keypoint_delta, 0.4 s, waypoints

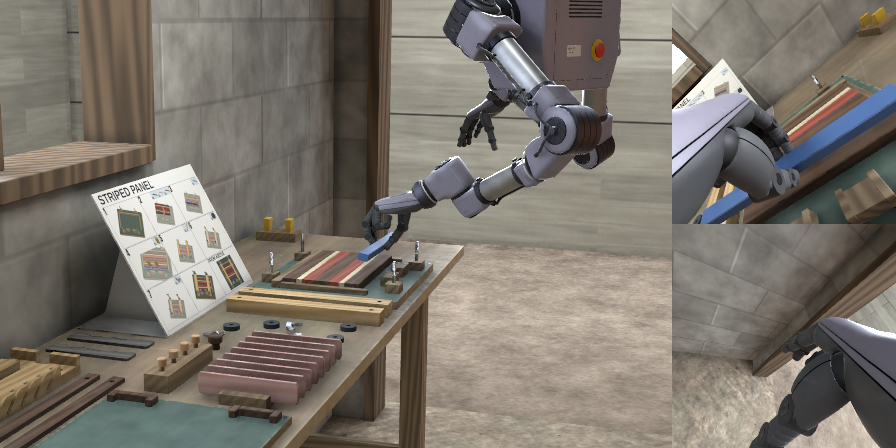R 406 360 2893, 0 100 0, -67 0 74, 96, tips 15 -12 123, 26 105 124, 5 106 125, -16 106 122, -40 102 103. L 104 496 2222, -29 96 5, 91 29 -30, 16, tips 15 -32 124, 22 -63 125, 5 -63 125, -12 -43 56, -28 -40 51. Base. Camera 597, 0 20 98, 100 -1 0

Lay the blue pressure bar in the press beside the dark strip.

R499500500501499501501499501t500500500i500500500r500500500 L504533496488496505515505496t505467485i499517494m500518492r500500500l500501500 B500500500
